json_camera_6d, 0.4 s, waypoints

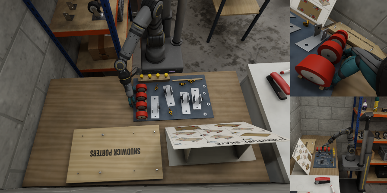R -56 6 976, 34 42 84, -5 90 -43, 81, tips 11 -12 102, 18 90 104, -3 93 104. Base. Camera 890, -5 -44 -90
{"arm": {"position": [-0.056, 0.006, 0.976], "rotation": [0.940, -0.106, -0.323, -0.046, 0.902, -0.430], "gripper": 0.081, "thumb": [0.011, -0.012, 0.102], "index": [0.018, 0.090, 0.104], "middle": [-0.003, 0.093, 0.104]}, "base": [0.000, 0.000, 0.000]}

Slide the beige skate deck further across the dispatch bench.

{"arm": {"position": [0.026, 0.004, 0.977], "rotation": [0.937, -0.126, -0.325, -0.024, 0.907, -0.421], "gripper": 0.076, "thumb": [0.016, -0.008, 0.104], "index": [0.018, 0.088, 0.105], "middle": [0.007, 0.086, 0.107]}, "base": [0.000, 0.000, 0.000]}
